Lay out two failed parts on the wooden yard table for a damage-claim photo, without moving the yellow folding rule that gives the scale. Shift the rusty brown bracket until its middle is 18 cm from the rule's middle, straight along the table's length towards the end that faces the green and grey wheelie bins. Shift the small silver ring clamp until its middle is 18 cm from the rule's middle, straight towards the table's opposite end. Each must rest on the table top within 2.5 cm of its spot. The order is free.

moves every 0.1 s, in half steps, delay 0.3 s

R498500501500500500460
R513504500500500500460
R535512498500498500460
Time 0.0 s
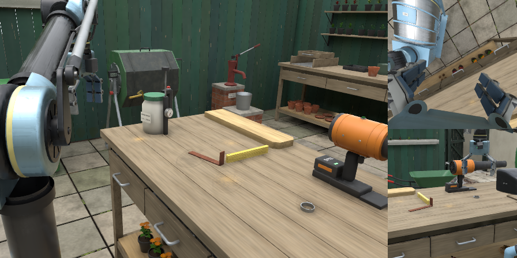C520 R421566473500600500523500597120

R563520497499496498472
R584526498501492497500
R597530498501488497500
R602530496501482497500
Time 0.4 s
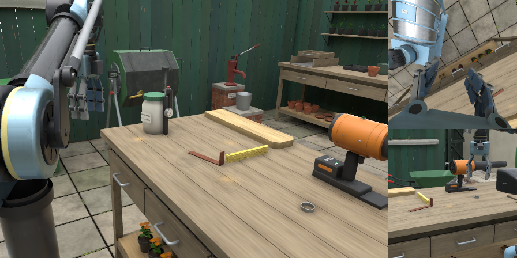C520 R426568472499600500522500598072

R605532497502476495500
R604532495504472492500
R602532496504468492500
R603530498502466493500
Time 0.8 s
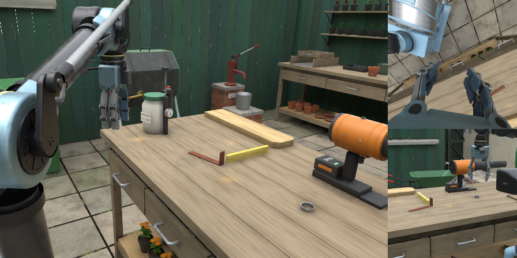C520 R447574472500600501511499599070

R603532498502466493500
R603532498504466492500
R605532497504466492500
R605530497503466490500
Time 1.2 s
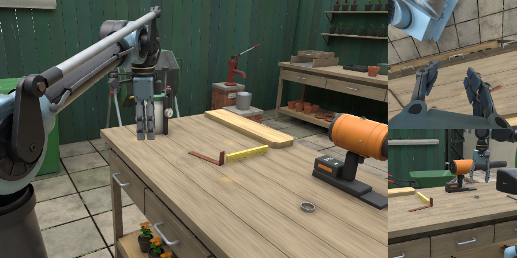C520 R469581471503600504488497599070

R603530498503466490500
R603530498504466492500
R605532497502464493500
R605532497502464493500
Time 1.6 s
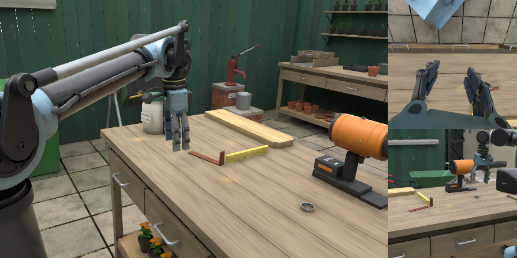C520 R491588470506600508464495593070

R603532498504466492500
R603530498504466492500
R605530497504466492500
R605532497502466493500
